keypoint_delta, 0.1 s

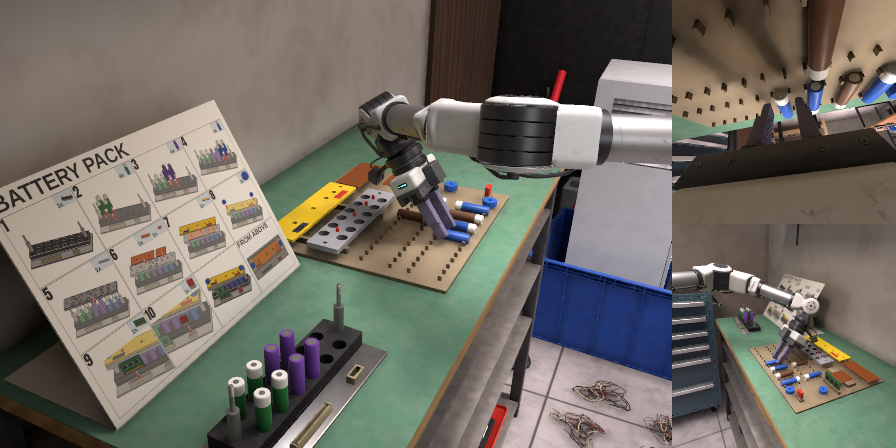R 191 525 1023, 50 82 -26, 46 0 89, 31. Base. Camera 557, 0 45 89, 100 0 0

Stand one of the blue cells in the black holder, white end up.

R499505501500500498500500498 B500500500
